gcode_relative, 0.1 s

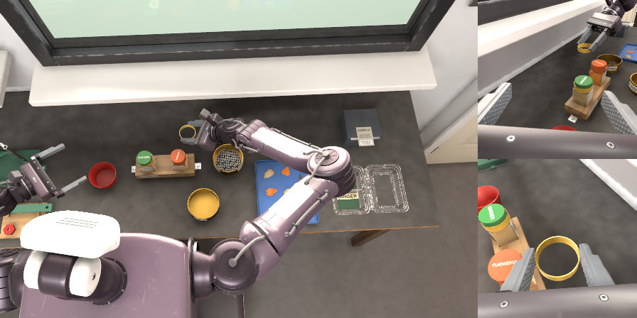R 542 -98 142, 31 74 -59, 93 -38 0, 53. L 421 237 222, 58 -78 -25, -82 -56 -15, 110. Base. Camera -5 -229 1309, 36 -2 -93, -5 -100 0

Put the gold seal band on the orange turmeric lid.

T1 G91 G1 X-0.5 Y-0.4 Z0.1 A0.0 B-0.3 C0.3 S43.0
